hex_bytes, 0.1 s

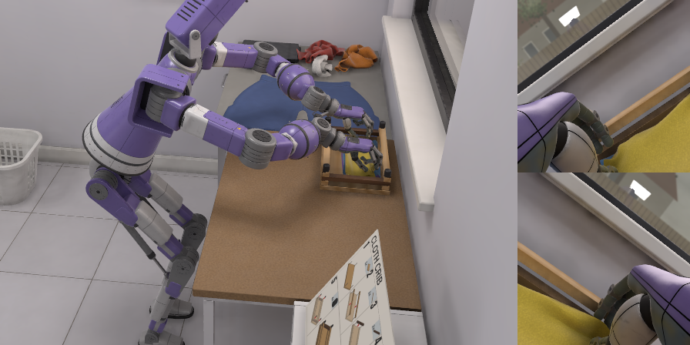R 408 1148 1881, 47 88 -5, 88 -47 -9, 20, tips 15 29 124, 23 64 126, 6 65 126, -10 40 66. L 408 1146 2085, 47 88 -5, -88 47 9, 23, tips 15 -28 125, 24 -66 125, 6 -66 125, -10 -40 66. Base. Camera 1209, 2 53 85, 100 -3 0

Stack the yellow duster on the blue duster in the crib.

80180B7E9816810809C848008008008008008008008008008008008007FF7F07DE7EB7F0808C2F800800800800800800800800800800800800800800800
